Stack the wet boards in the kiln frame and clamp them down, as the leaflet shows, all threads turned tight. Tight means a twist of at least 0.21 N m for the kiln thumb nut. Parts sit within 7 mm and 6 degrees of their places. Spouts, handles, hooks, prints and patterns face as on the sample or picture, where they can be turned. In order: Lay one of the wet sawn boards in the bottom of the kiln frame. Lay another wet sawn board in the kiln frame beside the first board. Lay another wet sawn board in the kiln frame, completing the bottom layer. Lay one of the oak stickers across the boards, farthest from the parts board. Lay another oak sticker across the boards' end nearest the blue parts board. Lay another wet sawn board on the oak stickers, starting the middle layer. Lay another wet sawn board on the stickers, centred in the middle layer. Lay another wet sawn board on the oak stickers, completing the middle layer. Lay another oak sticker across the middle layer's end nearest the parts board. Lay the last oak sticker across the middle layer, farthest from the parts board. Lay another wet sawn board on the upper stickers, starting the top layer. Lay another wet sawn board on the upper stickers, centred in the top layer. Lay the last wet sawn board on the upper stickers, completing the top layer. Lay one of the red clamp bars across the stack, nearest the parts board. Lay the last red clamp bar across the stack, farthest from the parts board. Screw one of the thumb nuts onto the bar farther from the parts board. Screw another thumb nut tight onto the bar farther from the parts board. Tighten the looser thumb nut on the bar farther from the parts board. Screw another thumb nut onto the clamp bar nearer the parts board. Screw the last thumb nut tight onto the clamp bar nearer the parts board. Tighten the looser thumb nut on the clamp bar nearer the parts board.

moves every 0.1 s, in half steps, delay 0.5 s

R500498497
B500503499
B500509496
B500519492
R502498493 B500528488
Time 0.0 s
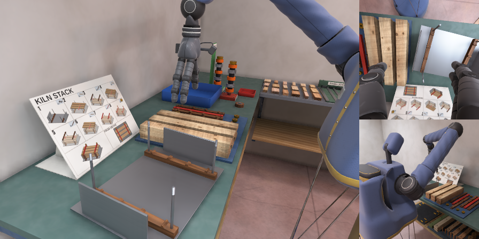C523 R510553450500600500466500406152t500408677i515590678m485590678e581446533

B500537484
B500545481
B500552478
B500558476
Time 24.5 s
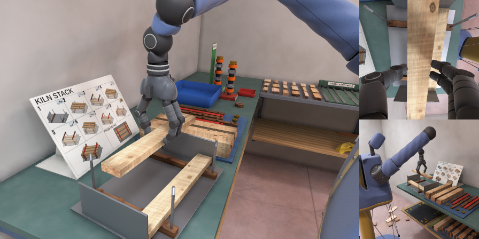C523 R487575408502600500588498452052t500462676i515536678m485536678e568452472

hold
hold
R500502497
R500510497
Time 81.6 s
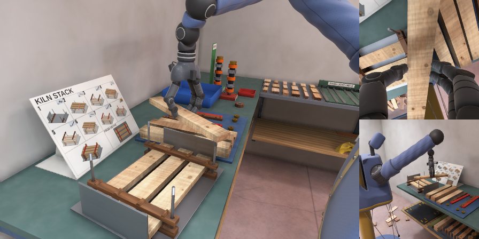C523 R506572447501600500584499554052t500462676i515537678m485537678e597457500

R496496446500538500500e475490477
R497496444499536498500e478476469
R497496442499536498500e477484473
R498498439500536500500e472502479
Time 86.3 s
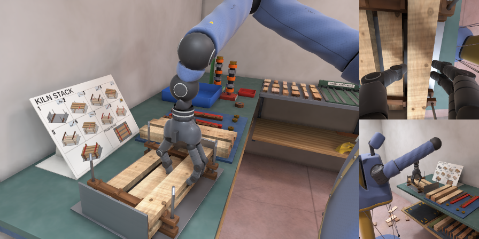C523 R505603398501600499588499452056t500460676i515539678m485539678e560475483

R500494497
R500490500500502500500
R501480507500504500500
R500472518500508500500
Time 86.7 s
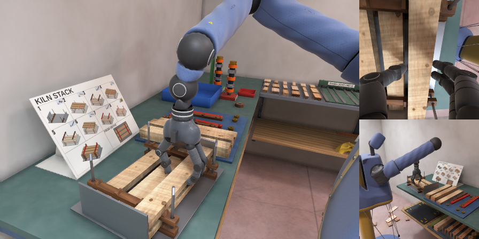C523 R504603399501600499588498452061t500458676i515542678m485542678e560475483

R500468537500516500500
R500468555500524500500
R502470572500530500500t500499500
R501474581502536499500e555492542
R501476584502536499500
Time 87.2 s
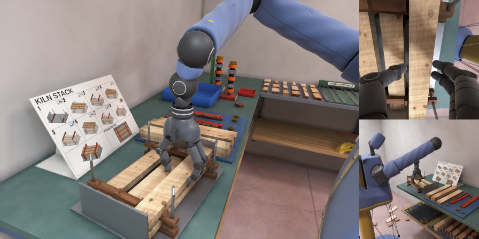C523 R504600400501600499587498450061t500458676i515542678m485542678e563473484

R499478585503536500500
R503480590503536500500
R503482592502536499500
R503486595502538499500e553504537
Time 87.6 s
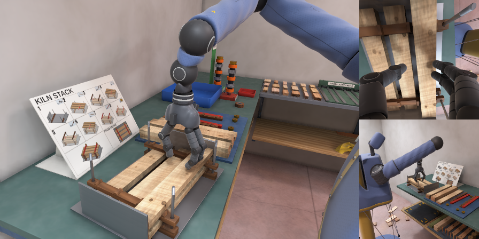C523 R504594413501600498576498434062t500458676i515542678m485542678e573472493

R503490595503536500500e554482522
R504490597503536500500e551472514
R506490595503536500500e548488519
R506490595503536500500e545506525
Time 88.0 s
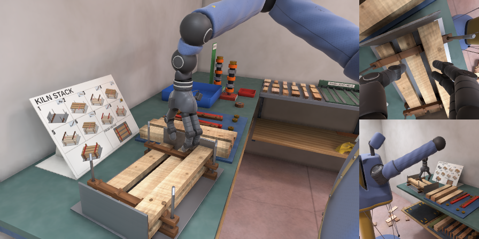C523 R504589433501600498555498417062t500457676i515542678m485542678e585472502

R503494592502536499500e536514524
R502492588502536499500e532514522
R502492582503536500500e530512519
R504492578503536500500
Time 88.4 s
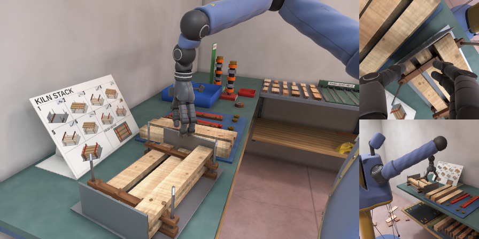C523 R505588454501600499530499405062t500457676i515542678m485542678e597468507

R503492577503536500500
R501490575503536500500
R502492570503534500500
R503494558503528500500e513508510
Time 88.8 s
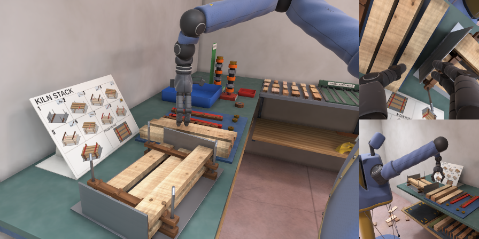C523 R505586475501600498503498400062t500457676i515542678m485542678e605471512

R502494546501520502500e508506506
R501494526500512500500
R499496511502506499500
hold
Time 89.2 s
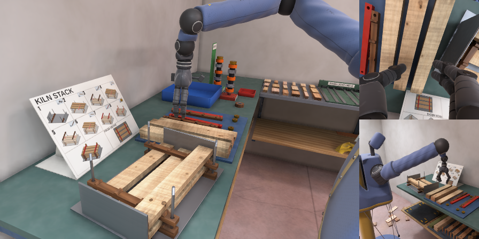C523 R506585492500600499476499403062t500457676i515542678m485542678e610473515

R500496497
hold
hold
hold
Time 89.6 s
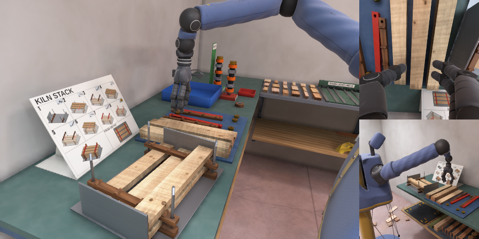C523 R506584501500600499464499407062t500457676i515542678m485542678e611474516

hold
hold
hold
R503498495
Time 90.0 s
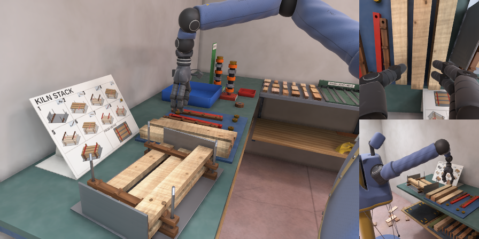C523 R506584501500600500463500407062t500457676i515542678m485542678e611474516

R509498492
R522496489
R534496484
R542496482
R540498482
R528498487
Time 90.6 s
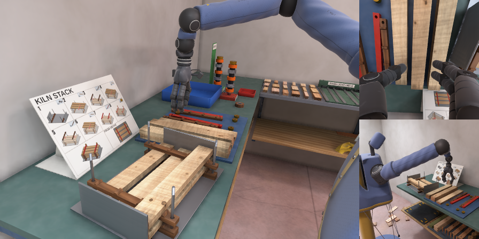C523 R506584501500600500463500407062t500457676i515542678m485542678e612474516

R513496491
R503496495
hold
hold
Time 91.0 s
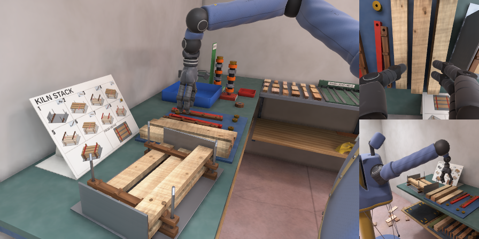C523 R514584498500600500463500407062t500457676i515542678m485542678e619474518

hold
hold
hold
hold
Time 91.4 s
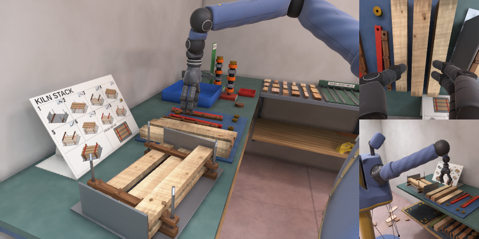C523 R516584497500600500463500407062t500457676i515542678m485542678e620474519

hold
R500506497
R500518497e500512506
R500544497e495524510
R500568497e492538515
R500584497e486550517
R500582497e487548516
R500564497e493538514
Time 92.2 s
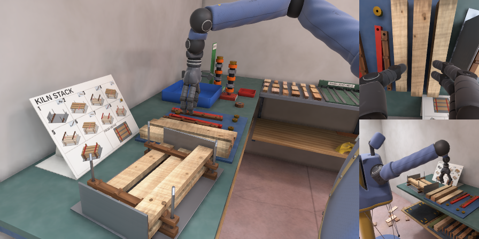C523 R516586497500600500463500407062t500457676i515542678m485542678e620475519

R503544497e495530510
R502522496500500503500e500518506
R502508496t500504500i500496500m500496500e501512504
R500502497t500505500i500496500m500495500
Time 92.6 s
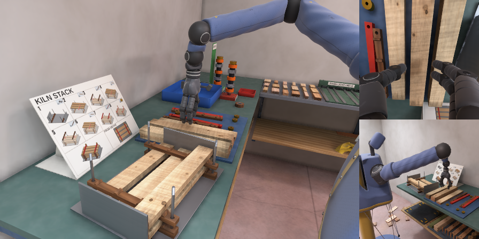C523 R516601497501600500463500407062t500457676i515542678m485542678e616483522

Ri500495500
R500500497t500505500i500501500m500501500
R500500497t500508498i500495499m500495499
Rt500516496i500489498m500488498
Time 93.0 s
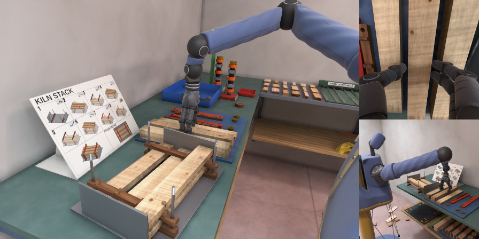C523 R516609497500600499463499407061t500457676i515541678m485540678e616487523

Rt500523493i500482496m500482496
Rt500522494
R500494497t500523494i500482496m500482496
R499488496
R499472493502498499500
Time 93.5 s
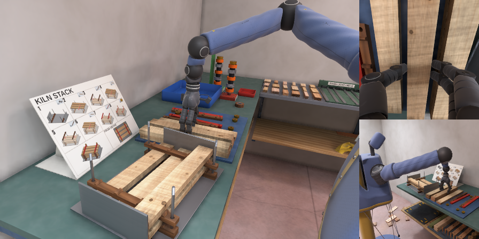C523 R516610497499600499463499407053t500462676i515537677m485537678e616487523

R497452487502496499500
R493436477500488500500
R487424464500480500500e492458481
R481418453500472500500e482450473
R476418444500468500500e477450470
R476420439500464500500
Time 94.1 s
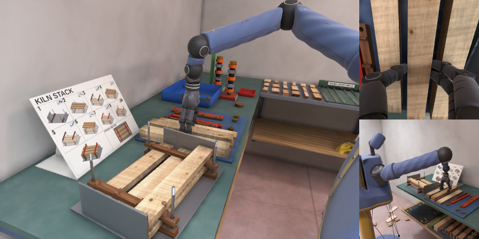C523 R516607497500600500464500407052t500462676i515537677m485537678e616485522

R475422437500462500500
R475428434499462498500e467450462
R474436433499464498500e466430445
R473456428500462500500e464438446
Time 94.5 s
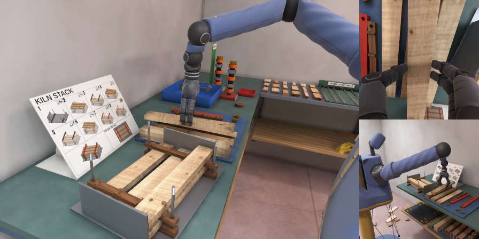C523 R513592489500600500480500402052t500462676i515537677m485537678e613474517

R474476427500462500500e460466460
R475498424500462500500e454490471
R473512423500464500500e448500473
R471514414500464500500e443500470
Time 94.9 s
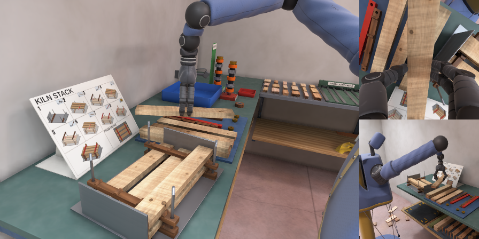C523 R508577476500600499508499400052t500463676i515537677m485537678e607461508

R471508408498462501500
R472502403498462501500e441510471
R472498400500464500500
R472494397497464500500
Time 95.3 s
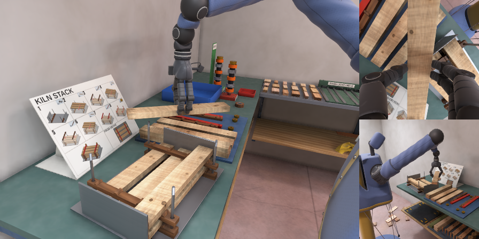C523 R502574460501600500535500407052t500463676i515537677m485537678e598456499

R472492397497462500500
R473492402498464501500e445490445
R472492406500466500500e448488442
R478492422500472500500e457494453
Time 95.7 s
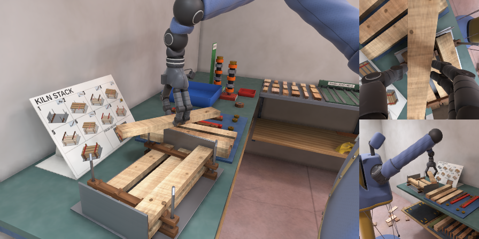C523 R496576441501600500560500420052t500463676i515537677m485537678e584456491

R485494439498478501500e468500466
R491496462498486501500e482500482
R496496480498494501500e491502492
hold
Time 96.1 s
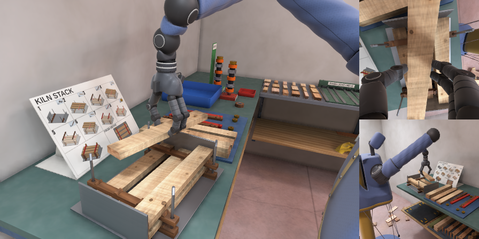C523 R490576419501600500579499439052t500463676i515537677m485537678e572453479

hold
hold
hold
hold
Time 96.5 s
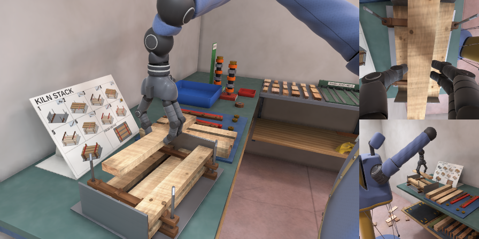C523 R487576408501600500587499451052t500463676i515537677m485537678e568452473

hold
R500500497
R500510497
R502528496
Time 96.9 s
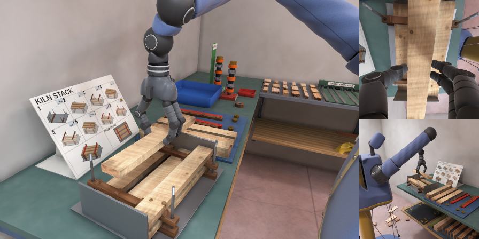C523 R487576408501600499587499451052t500463676i515537677m485537678e568453473

R500546494
R500562494
R500570497e474544509
R502570499e474544509
R503562497e477542510
